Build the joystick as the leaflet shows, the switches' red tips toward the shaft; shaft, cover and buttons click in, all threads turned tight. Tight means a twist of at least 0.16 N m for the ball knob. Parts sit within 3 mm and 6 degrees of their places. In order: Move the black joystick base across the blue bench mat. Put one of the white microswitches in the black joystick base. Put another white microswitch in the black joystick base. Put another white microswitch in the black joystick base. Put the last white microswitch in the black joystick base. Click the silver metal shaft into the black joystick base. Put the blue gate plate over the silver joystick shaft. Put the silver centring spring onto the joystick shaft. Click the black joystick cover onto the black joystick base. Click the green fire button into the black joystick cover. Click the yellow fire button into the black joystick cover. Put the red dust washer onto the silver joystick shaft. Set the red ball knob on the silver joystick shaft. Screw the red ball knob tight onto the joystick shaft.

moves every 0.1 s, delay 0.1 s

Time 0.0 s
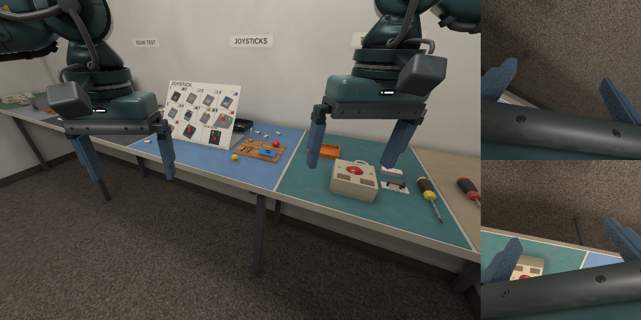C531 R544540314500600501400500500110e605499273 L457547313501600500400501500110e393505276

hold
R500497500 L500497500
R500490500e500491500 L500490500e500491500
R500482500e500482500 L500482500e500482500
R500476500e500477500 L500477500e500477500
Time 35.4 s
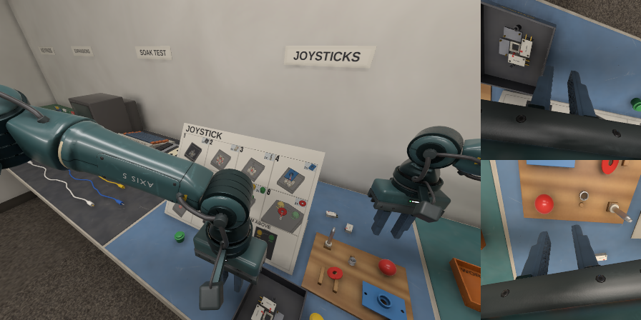C531 R585592326500600500409500542030e626530265 L491595299500600500408500538020e416519299

R503513543500555499500e480494533 L453466533499490500500
R494513542501554499500 L453467532500490500500
R486513541501553499500 L454467532500490501500
R479513538501549499500 L454468532500490501500
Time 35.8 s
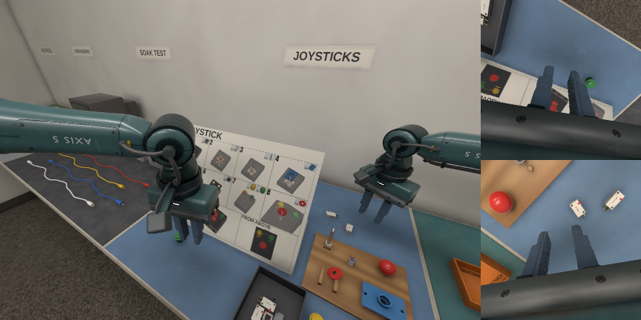C531 R585597344500600500468501595030e616529280 L471580313500600500403500524020e399517289

R478515534501542500500 L457470530500491500500
R480517527501534500500 L462473526500492500500
R487517518501523500500e481504518 L471479521500494501500e492495490
R493516509500512500500 L481486514500496501500
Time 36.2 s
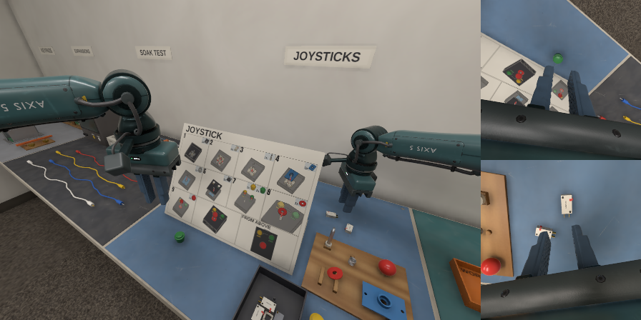C531 R578603356500600500520500598030e608531289 L455569324501600500401501513020e393517283

R498512503500505500500 L489492507500497500500
hold
hold
hold
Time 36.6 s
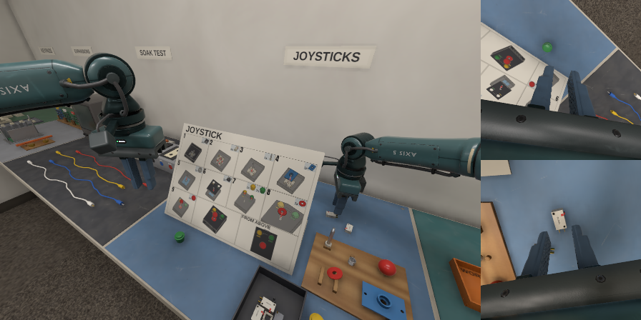C531 R576608358500600499532501595030e604532292 L450565329501600500400501508020e391516281

hold
R499508500
R498516501 L500500501
R499518501
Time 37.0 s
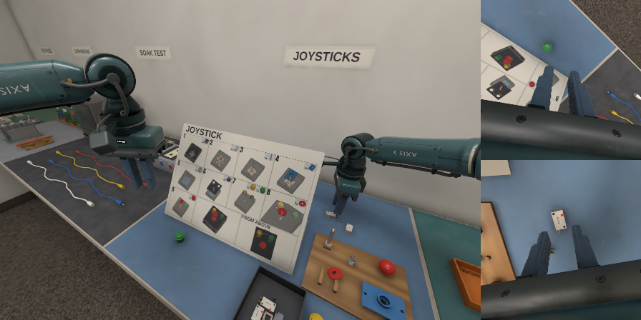C531 R575610358500600500531500595030e604534293 L450565329500600500400500509020e392516282

R500514501501499500500
R500508499
R500503499500500500500
hold
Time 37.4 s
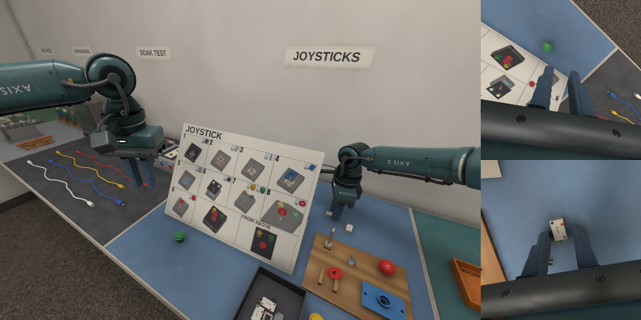C531 R575615358500600500531500595030e604536293 L450565329500600500400500508020e392516282

R499500500500500500483
hold
hold
hold
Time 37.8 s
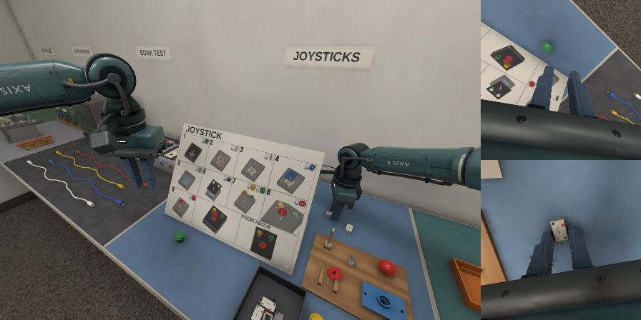C531 R575615358500600500531500595016e604536293 L450565329500600500400500509020e392516282

hold
hold
R501489498
R503479492500501500500
R508475475
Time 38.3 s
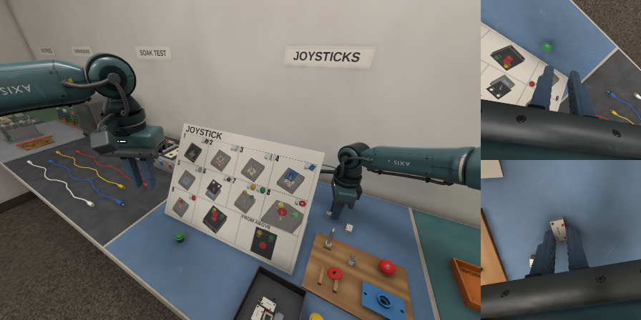C531 R575612358500600501531499595016e605533292 L450565329500600500400500509020e392516282

R513478456500502500500
R516485443500503500500
R516492438499503500500
R511496436498503500500
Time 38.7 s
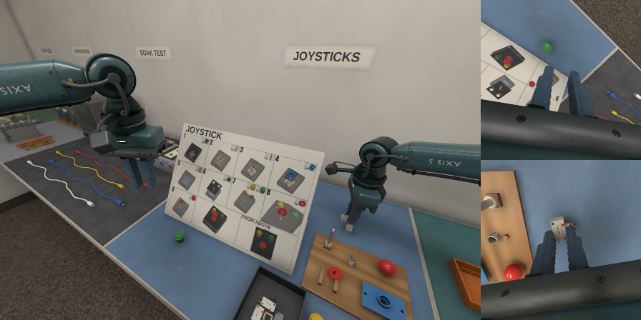C531 R581604339500600502534498594016e621530274 L450565329500600500400500508020e391516282

R503496435499504500500
R488496438499504500500
R472496443499504500500
R457496454499504500500
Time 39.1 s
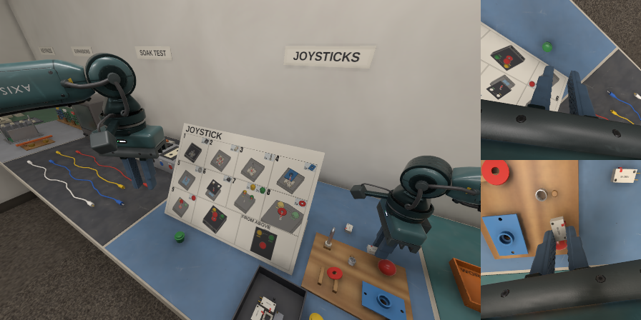C531 R579603313500600501539499592016e630534258 L450565329500600500400500508020e391516282

R447496463499504500500
R441497472499504500500
R438498477499503501500e469480550
R437498479499503501500e458478555
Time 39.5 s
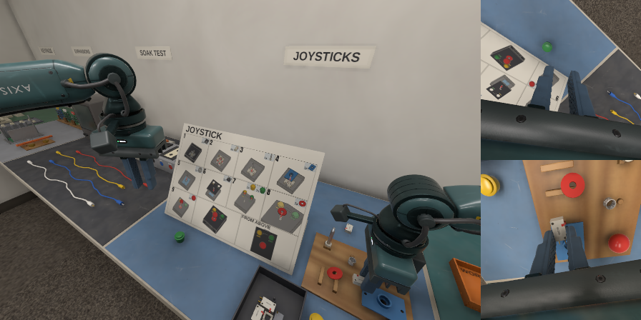C531 R557601298501600501544498590016e622528272 L450565329500600500400500508020e392516282

R437497480499503501500e448481555
R436498480499503501500e441484553
R438499480499503501500e435488546
R445505482499503500500
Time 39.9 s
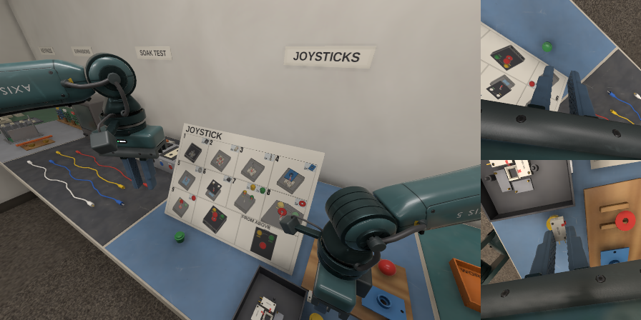C531 R531600290501600501548499588016e598521294 L450566329500600500400500509020e392516282

R455510486500503500500
R471514491
R487515496
R497510499
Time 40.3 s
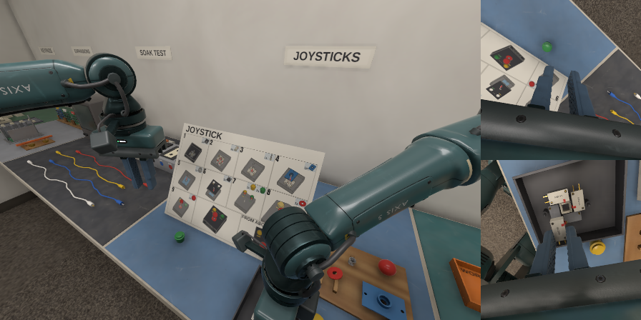C531 R515605285501600501551499586016e582523302 L450565329500600500400500509020e392516282

hold
hold
hold
R500507500499500500500
R499513500
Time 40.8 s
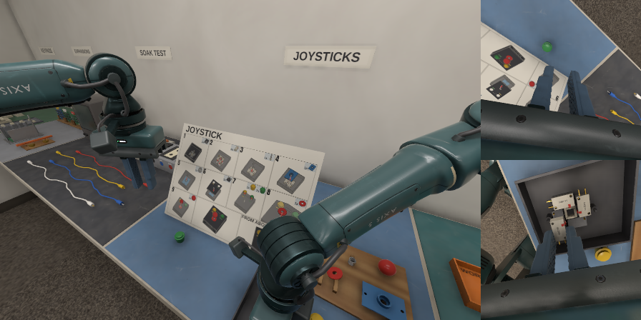C531 R514606285500600501551499586016e581524303 L450565329500600500400500509020e392516282

R499514500
R500511500
R500509500500500501500
R500507499
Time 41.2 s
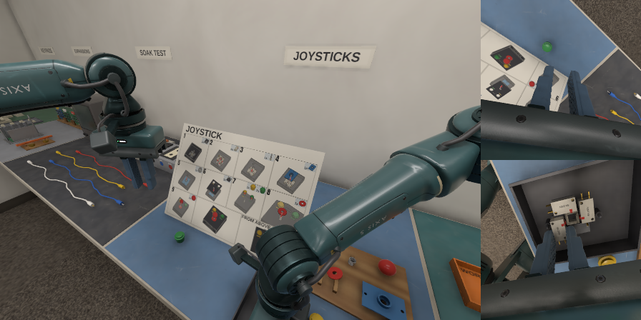C531 R514611285500600500551500586016e580527304 L450565329500600500400500508020e392516282

R500504500
hold
hold
R500503500500500500510
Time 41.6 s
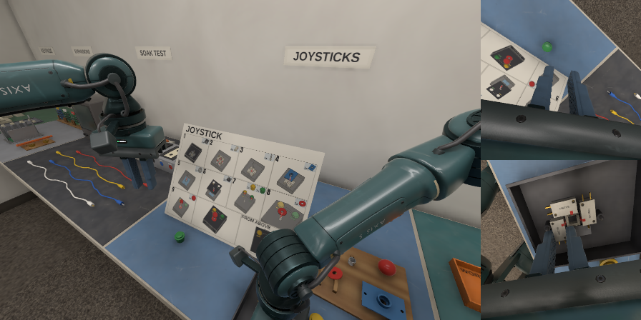C531 R514613285500600500551500586016e580528304 L450565329500600500400500508020e392516282

R500503500500500500505
hold
hold
R502498502
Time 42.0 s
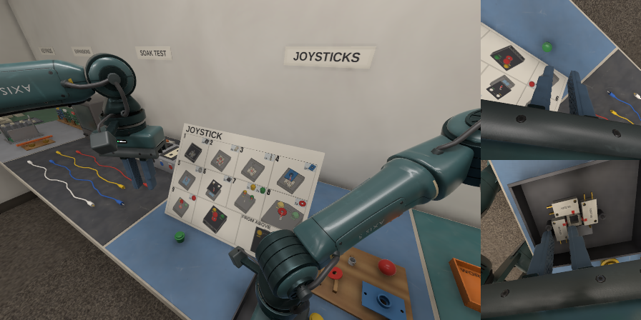C531 R514613284500600500551500586020e580528304 L450565329500600500400500509020e391516282

R503489503500499500500 L500500500
R512480508500493502509
R526475516502485504500e544483476
R539477525502479505500e560490465
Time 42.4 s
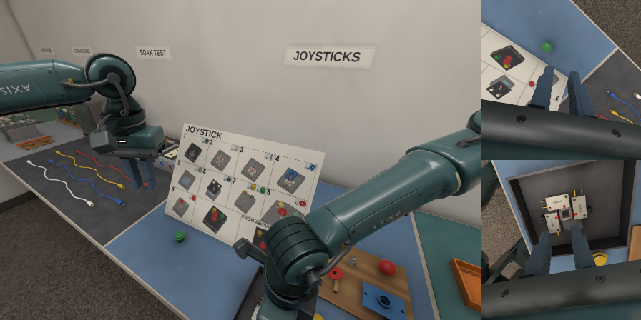C531 R520606288497600501541500591030e590523299 L450565329500600500400500508020e392516282

R546483530502474506500e568501456
R549487533501471507500
R549489534501470507500
R548489536501470507500
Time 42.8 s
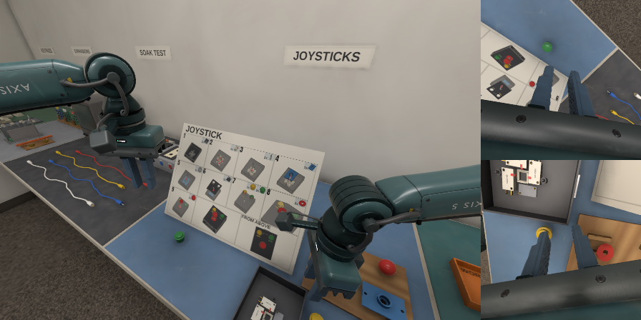C531 R540599301487599500503501600030e616527279 L450565329500600500400500508020e391516282

R546489538500470507500
R544490541499470506500
R543490544499470506500
R541490545498470506500e495499508
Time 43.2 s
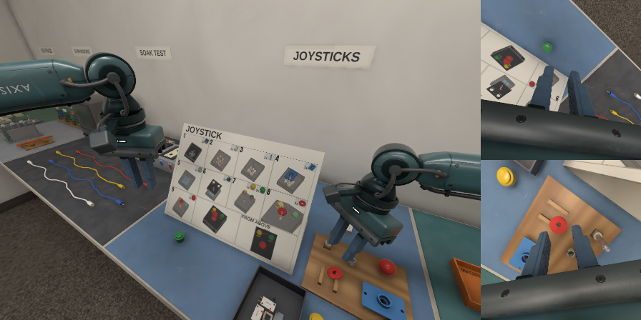C531 R557595316480598492466501594030e623531271 L450565329500600500400500508020e391516282

R538490546497470506500e487499520
R536496546497470505500e480501529
R534509544496472504500
R527522535497478503500
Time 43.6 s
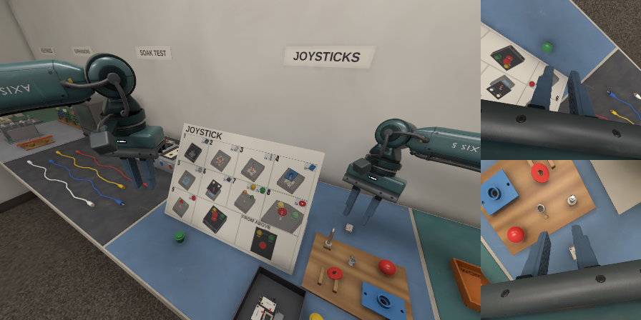C531 R573592335478595478430500571030e619532278 L450565329500600500400500509020e391516282

R517533522499486501500
R508534510500493500500
R502526503
R500516501
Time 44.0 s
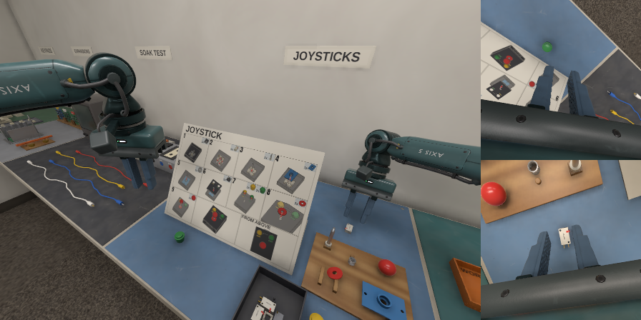C531 R580605343480594472418500558030e611539288 L450565329500600500400500509020e391516282

hold
hold
hold
hold
R499509500500501500500
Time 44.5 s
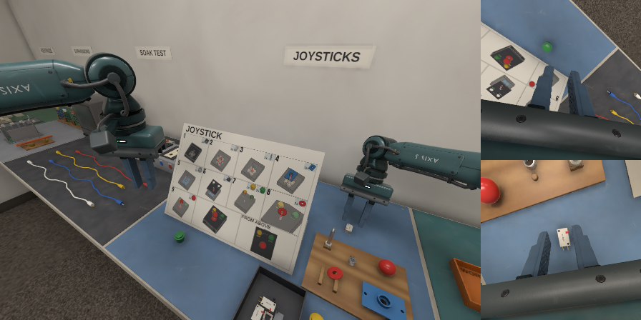C531 R580607343480594472418500558030e611540288 L450565329500600500400500508020e392516282

R499517500500502500500
R500518500
R500514500500501500500
R500508500
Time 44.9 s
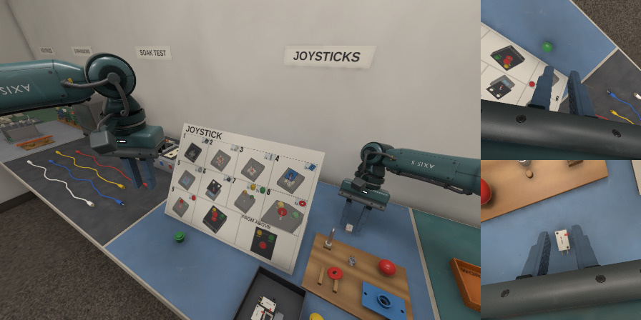C531 R580613343480594472419500559030e610543289 L450565329500600500400500509020e391516282

hold
hold
R500500500500500500483
hold
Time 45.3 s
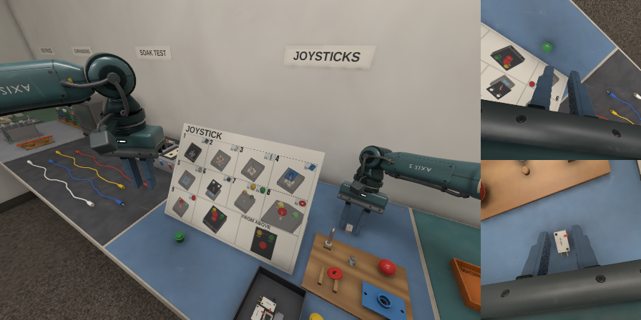C531 R580614344479594472420500559030e610543289 L450565329500600500400500509020e392516282

hold
hold
hold
hold
R499491495
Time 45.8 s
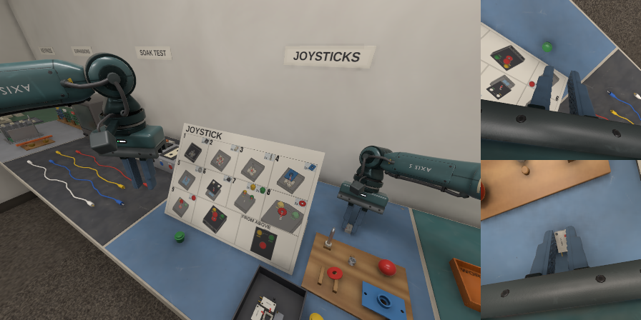C531 R580614344479594472420500559015e610543289 L450565329500600500400500508020e392516282

R497482487
R493479469500499500500e521486477
R489483450500498500500e529486465
R486488439e530491460
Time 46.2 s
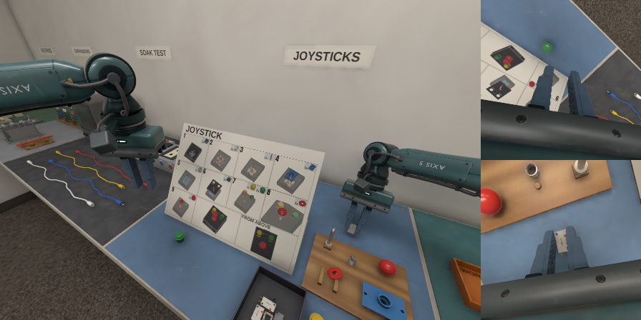C531 R578608334480594472419500558015e618538280 L450565329500600500400500508020e392516282

R483491436499498500500e526496461
R478492437499498500500e521500465
R471492441499498501500e514501474
R460492449499498501500e504497491
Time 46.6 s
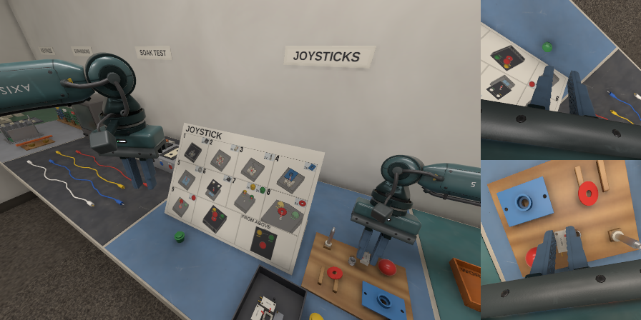C531 R569604308481594472417500556015e627538265 L450565329500600500400500509020e391516282

R451493457499497500500
R443493469
R438493479499498501500
R434494487499498501500
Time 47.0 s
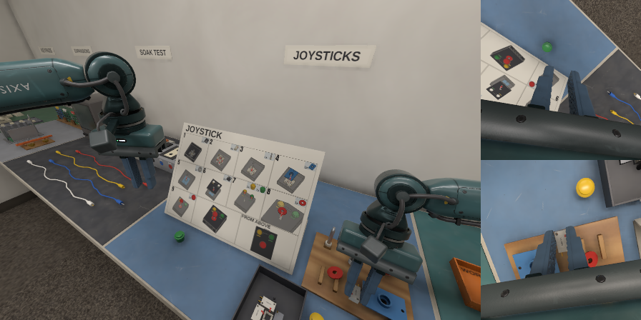C531 R548600292482594472416500553015e621534275 L450565329500600500400500508020e392515282

R434495492499498500500e453489553
R441501494e451492546
R451508495500499501500e457498535
R470513497
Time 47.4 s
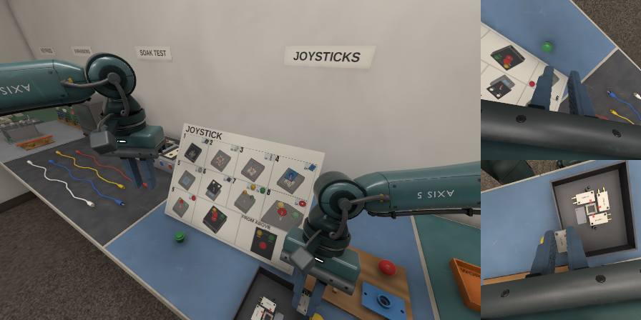C531 R525600289484594471414501551015e606531291 L450565329500600500400500509020e392516282

R486514499
R496510500
hold
hold
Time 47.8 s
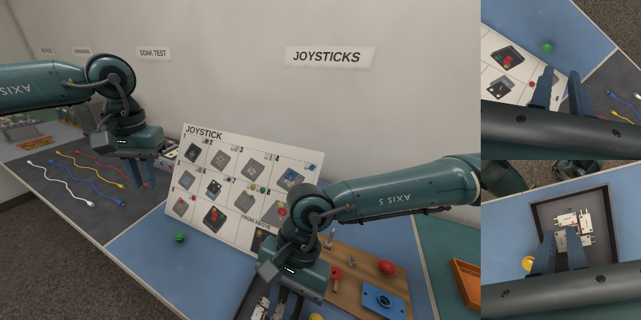C531 R517605288483594471414500551015e599533297 L450565329500600500400500509020e391516282

hold
R500507500500499500500
R500514499500498500500
R500514499
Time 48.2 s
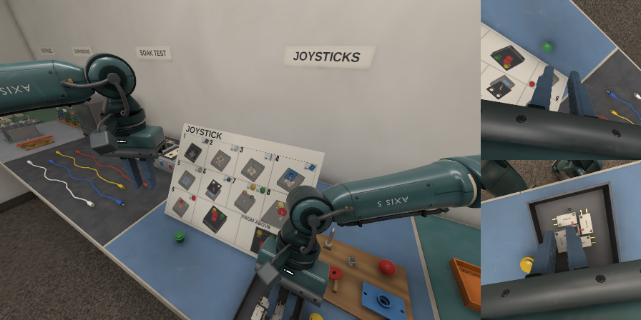C531 R517608288483594470413500550015e598535297 L450565329500600500400500509020e391516282

R500511500
R500509500
R500508500
hold
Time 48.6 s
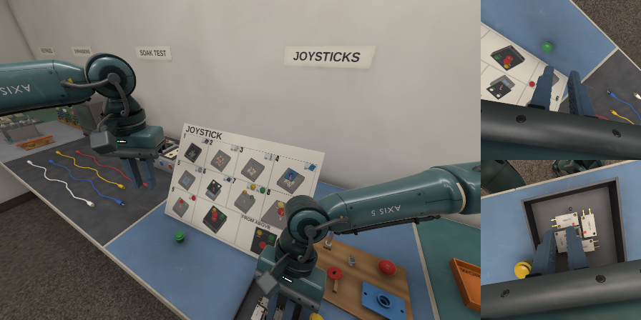C531 R517612288483594470413500549015e597537298 L450565329500600500400500508020e391516282

hold
R500501500500500500506
hold
R500500500
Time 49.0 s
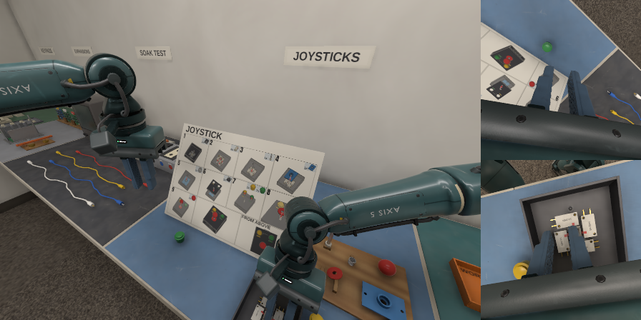C531 R517612288483594470413500549021e598538298 L450565329500600500400500508020e391516282

R501492500
R504483502500503500500
R513477508499512501500
R524474515498522501503e534487472
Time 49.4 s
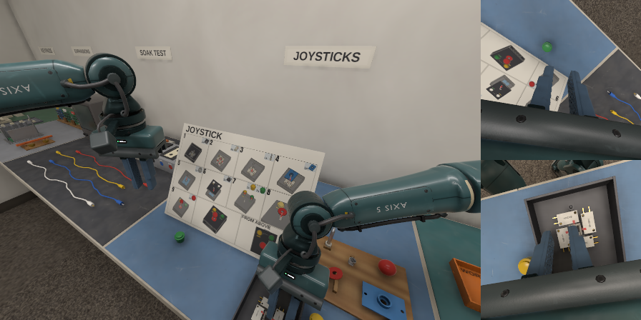C531 R520606289481594471417500555021e602535295 L450565329500600500400500508020e392516282

R535476521497532502500
R541480526497538502500
R543483532498542502500
R542484538499544503500
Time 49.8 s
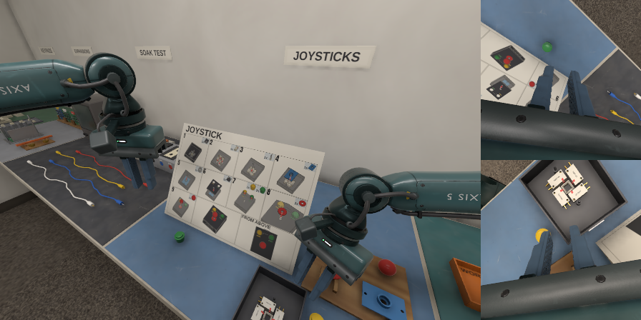C531 R534598298466592480449500586024e617533281 L450565329500600500400500509020e391516282

R537484544499544503500e523503462
R533485548499543503500e513499474
R528488547500539503500
R524491543501535502500
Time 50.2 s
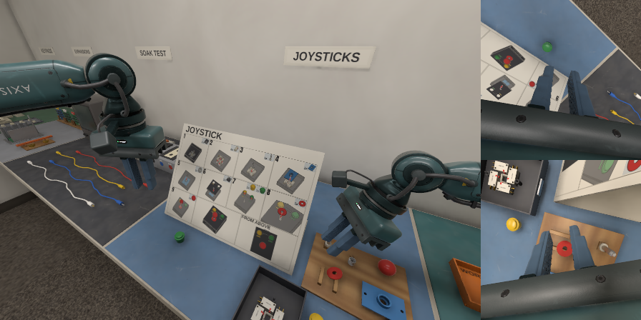C531 R551590319456589508518501598024e628534262 L450565329500600500400500508020e392516282

R519496536501528501500
R514503527501521501500
R508509516501513501500
R504511507
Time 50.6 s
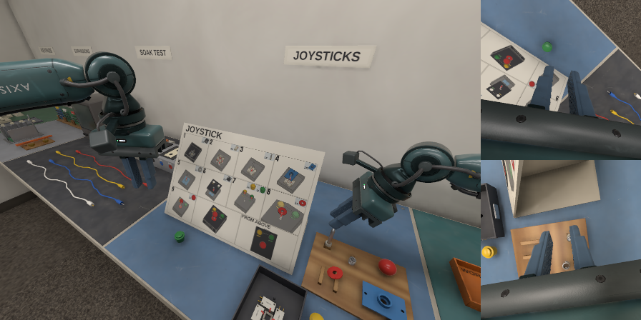C531 R557591331459588523549500587024e628535262 L450565329500600500400500508020e392515282

R501508502500501500500
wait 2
R500500499
R500501499
R501506500
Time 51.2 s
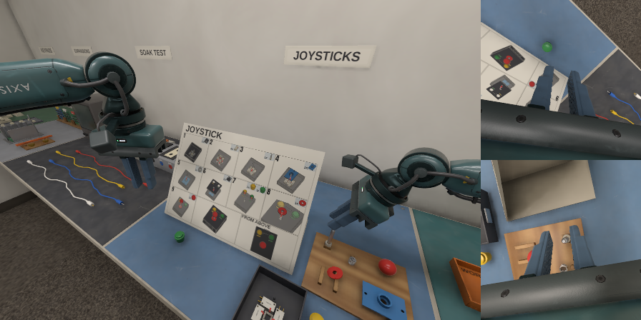C531 R557593331459588523550500587024e628535262 L450565329500600500400500509020e392516282

R502511500500501500500
R502512500
R501510499
hold
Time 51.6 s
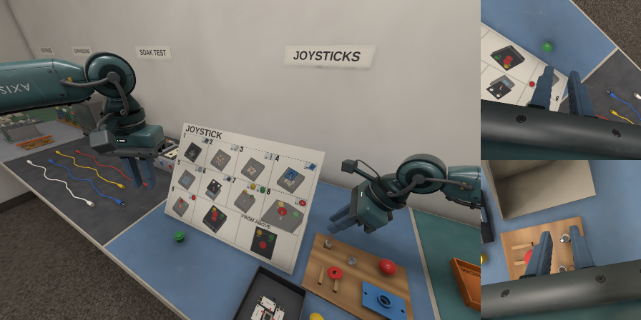C531 R558597331459588523550500586024e629537262 L450565329500600500400500509020e392516282

R500502500
hold
R500500500500500500476
hold
hold
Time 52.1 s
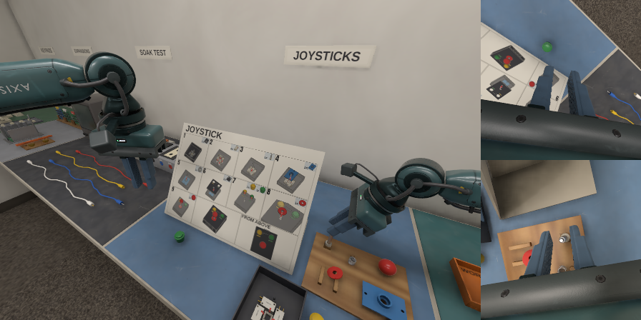C531 R558598331459588523550500586020e629537262 L450565329500600500400500509020e392516282

hold
hold
hold
hold
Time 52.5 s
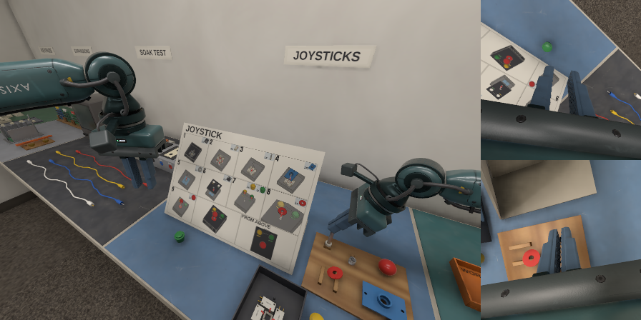C531 R558598331459588523550500586004e629537262 L450565329500600500400500509020e392516282

hold
R500491500
R498482498500498500500
R490478486500488500500e500492498
R481480472500477500500
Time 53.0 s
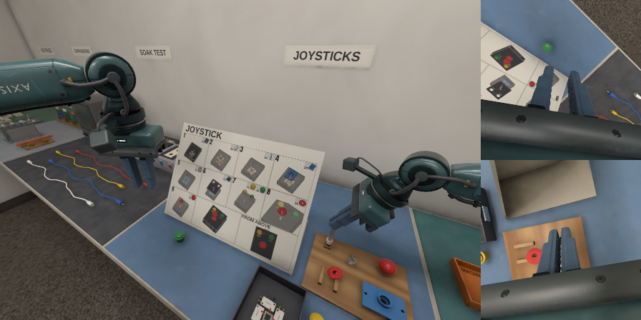C531 R556592329458588521544500590004e629535261 L450565329500600500400500509020e391516282

R472484460500467500500
R467490452500461500500
R462494450500457501500
R459495453500456501500e482489530
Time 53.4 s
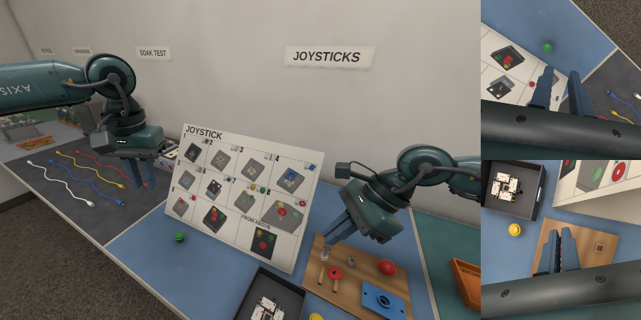C531 R543587310454588497491499600004e627534265 L450565329500600500400500509020e391516282

R455496459499456500500
R454496465499457500500
R455498472499460501500
R459500478500465501500
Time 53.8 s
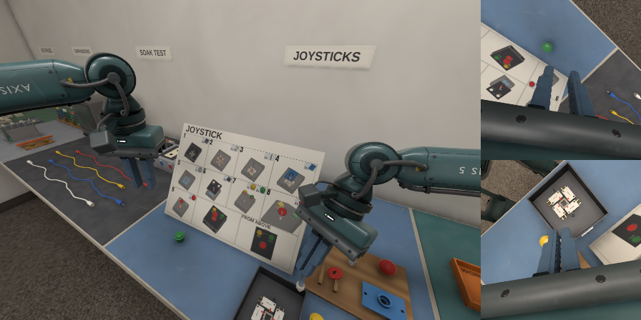C531 R524586295465589469434501575004e612529284 L450565329500600500400500508020e392516282

R467505483500472501500
R476511487500480501500e467502525
R487513493500489501500
R495513498
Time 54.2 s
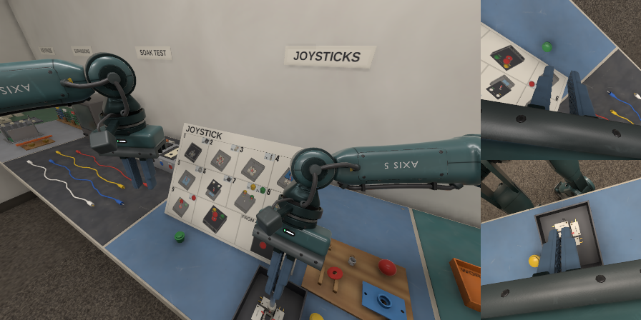C531 R513590289476588459414500551004e599530296 L450565329500600500400500509020e392516282

R499508500500499500500
hold
hold
R501504500
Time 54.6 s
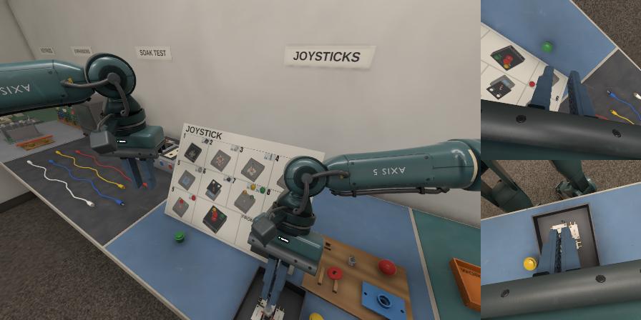C531 R512592289477588459413500550004e598531297 L450565329500600500400500509020e392516282

R501509500
R501511500
R501510500
R500508500
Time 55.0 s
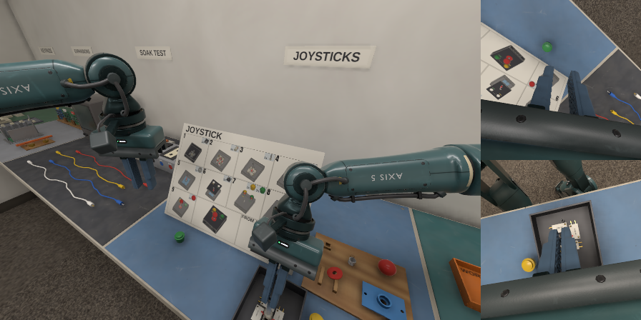C531 R513596289477588459413500550004e598533297 L450565329500600500400500508020e392516282

R500507500
R500505500
R500502500
hold
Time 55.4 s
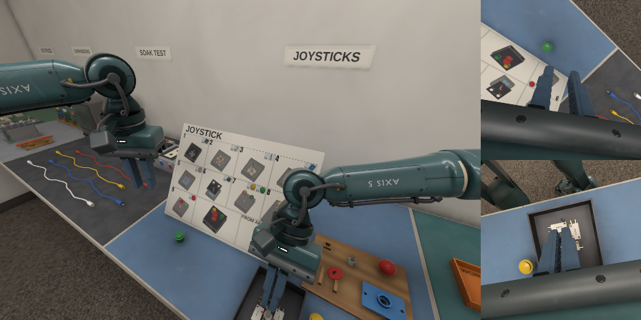C531 R513598289477588459414500550004e598534297 L450565329500600500400500508020e392516282

hold
R500506500
R500512500
R501517500
R501521500
R501522501
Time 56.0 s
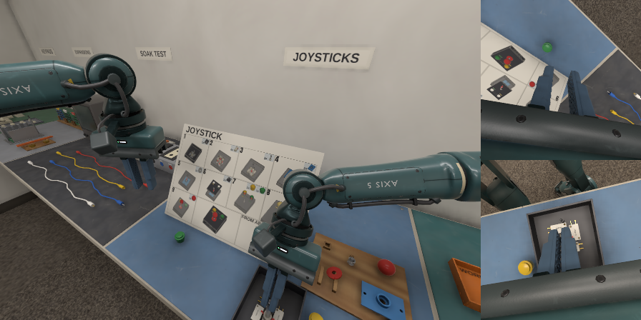C531 R513599290476588459413499550004e598535298 L450565329500600500400500509020e391516282

hold
R500501502500500500500
hold
hold
